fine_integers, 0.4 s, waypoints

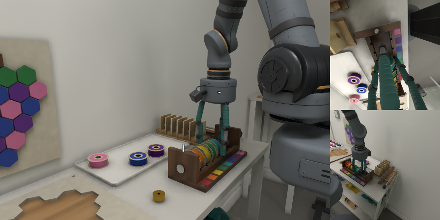R 345 9 46, 0 0 -100, -87 -50 0, 67. Base. Camera 53 609 308, 61 -76 -23, -78 -63 0
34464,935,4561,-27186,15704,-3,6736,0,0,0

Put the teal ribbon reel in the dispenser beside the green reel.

34507,952,4494,-27192,15710,-31,8246,0,-4,0
